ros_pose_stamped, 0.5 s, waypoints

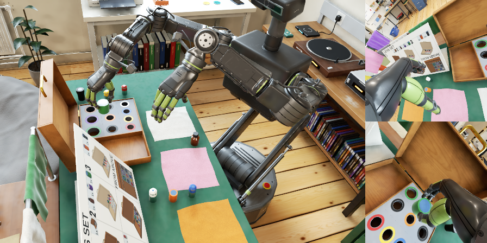R 627 -266 907, -1 2 -100, 100 -9 -1, 35, tips 15 21 124, 24 70 126, 6 71 125, -10 43 56, -22 42 51. L 544 19 1047, 0 0 -100, -100 0 0, 96, tips 15 12 123, 21 -106 124, 4 -106 125, -13 -107 122, -28 -104 102. Base. Camera 991 526 1635, -51 -51 -69, -76 65 8
right_pose: {position: {x: 0.6267, y: -0.2660, z: 0.9066}, orientation: {x: -0.740, y: -0.673, z: -0.001, w: 0.010}}
right_gripper: {position: 0.0349}
right_thumb: {thumb_x: 0.0153, thumb_y: 0.0208, thumb_z: 0.1242}
right_index: {index_x: 0.0238, index_y: 0.0702, index_z: 0.1256}
right_middle: {middle_x: 0.0058, middle_y: 0.0710, middle_z: 0.1254}
right_ring: {ring_x: -0.0101, ring_y: 0.0433, ring_z: 0.0557}
right_little: {little_x: -0.0220, little_y: 0.0420, little_z: 0.0511}
left_pose: {position: {x: 0.5444, y: 0.0194, z: 1.0466}, orientation: {x: -0.707, y: 0.707, z: 0.001, w: 0.000}}
left_gripper: {position: 0.0960}
left_thumb: {thumb_x: 0.0150, thumb_y: 0.0120, thumb_z: 0.1231}
left_index: {index_x: 0.0211, index_y: -0.1056, index_z: 0.1242}
left_middle: {middle_x: 0.0039, middle_y: -0.1062, middle_z: 0.1253}
left_ring: {ring_x: -0.0126, ring_y: -0.1069, ring_z: 0.1215}
left_little: {little_x: -0.0282, little_y: -0.1044, little_z: 0.1022}
base: {forward: 0.0000, left: 0.0000, turn_left: 0.000}

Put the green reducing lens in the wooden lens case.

right_pose: {position: {x: 0.6885, y: -0.2444, z: 0.8687}, orientation: {x: -0.754, y: -0.657, z: 0.000, w: 0.004}}
right_gripper: {position: 0.0202}
right_thumb: {thumb_x: 0.0162, thumb_y: 0.0348, thumb_z: 0.1216}
right_index: {index_x: 0.0229, index_y: 0.0629, index_z: 0.1242}
right_middle: {middle_x: 0.0058, middle_y: 0.0642, middle_z: 0.1228}
right_ring: {ring_x: -0.0102, ring_y: 0.0436, ring_z: 0.0554}
right_little: {little_x: -0.0212, little_y: 0.0412, little_z: 0.0510}
left_pose: {position: {x: 0.5445, y: 0.0198, z: 1.0467}, orientation: {x: -0.707, y: 0.707, z: 0.001, w: 0.000}}
